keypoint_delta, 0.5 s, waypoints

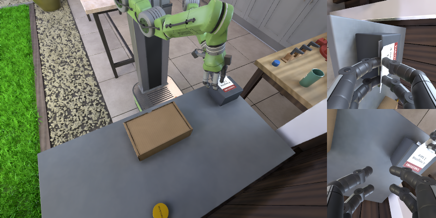R 222 460 422, 28 96 -9, 54 -8 84, 28, tips 19 -22 146, 18 22 147, -18 22 147, -18 -22 146. L 300 561 570, 38 53 -76, 24 -85 -47, 0, tips 19 7 146, 18 -5 146, -18 -6 145, -18 6 146. Base. Camera 1449, 2 85 53, 100 -2 0

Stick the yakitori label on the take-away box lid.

R500500501502499501496500494t500500500i500500499m500500500r500500500 L510440480500500500500500500t500492497i500510495m500511495r500487494 B500500500
